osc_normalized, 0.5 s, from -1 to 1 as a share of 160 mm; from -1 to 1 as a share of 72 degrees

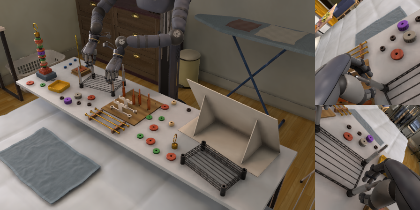R 550 -120 101, 0 -1 -100, 97 23 -1, 23, tips 15 28 125, 23 66 125, 7 66 125, -10 40 66, -21 39 60. L 625 130 103, 0 -1 -100, -98 -22 0, 23, tips 15 -28 124, 24 -66 125, 6 -66 125, -10 -41 65, -21 -39 59. Base. Camera 1665 1277 982, -65 -51 -57, -62 79 0

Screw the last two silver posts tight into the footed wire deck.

[-0.002, -0.002, 0.008, 0.006, -0.003, 0.270, 0.51, 0.000, 0.000, 0.000, 0.000, 0.000, 0.000, 0.000, 0.000, 0.000, 0.000, 0.000, 0.000, 0.000, 0.000, 0.000, -0.001, -0.003, 0.003, 0.001, 0.000, 0.273, 0.53, 0.000, 0.000, 0.000, 0.000, 0.000, 0.000, 0.000, 0.000, 0.000, 0.000, 0.006, 0.000, 0.000, 0.000, 0.000, 0.000, 0.000, 0.000]
